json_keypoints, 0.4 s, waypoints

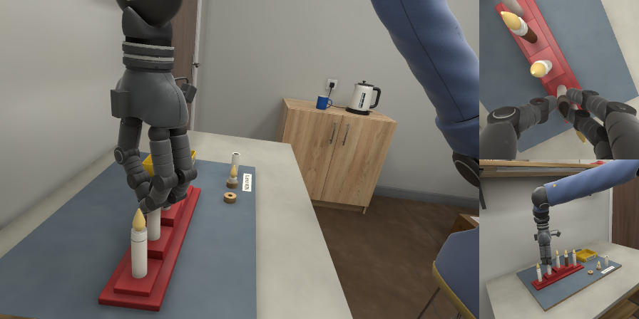R 841 43 976, -1 0 -100, -81 58 1, 6, tips 0 -13 176, 15 19 177, -15 12 177. Camera 738 411 1198, -5 -92 -38, -99 1 12
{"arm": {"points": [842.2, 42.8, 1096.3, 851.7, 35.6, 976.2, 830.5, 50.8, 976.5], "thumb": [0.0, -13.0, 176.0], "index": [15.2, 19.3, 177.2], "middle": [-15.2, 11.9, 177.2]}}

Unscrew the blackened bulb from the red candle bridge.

{"arm": {"points": [841.7, 45.7, 1096.3, 851.1, 49.0, 976.3, 831.8, 43.7, 976.3], "thumb": [0.0, -3.0, 172.0], "index": [15.2, 11.3, 175.2], "middle": [-15.2, 4.9, 175.2]}}
